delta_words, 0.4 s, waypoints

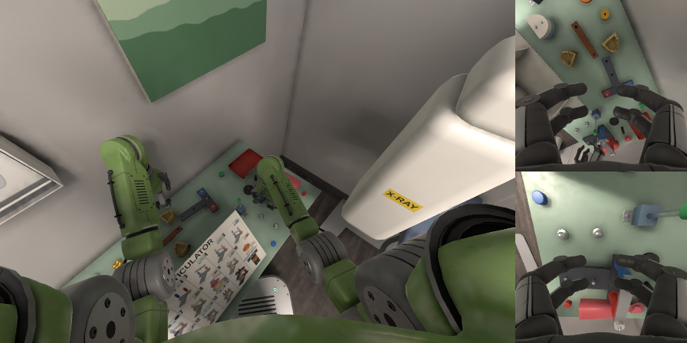R 37 776 369, -3 100 -2, -82 -2 58, 37, tips 19 -26 130, 18 26 130, -18 26 131, -18 -26 130. L -339 618 309, 0 100 0, -27 0 96, 37, tips 18 26 130, 18 -26 131, -18 -26 130, -18 26 130. Base. Head -7 56. Camera 1683, 0 83 56, 100 0 0

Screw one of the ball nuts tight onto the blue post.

R left 10 down 84 near 20 tipaway 1 ccw 4 tipright 2 open 1t500500500i500500500m500500500r500500499 L away 1 close 1t500499499i500501499m500501500r500500500 B500500500
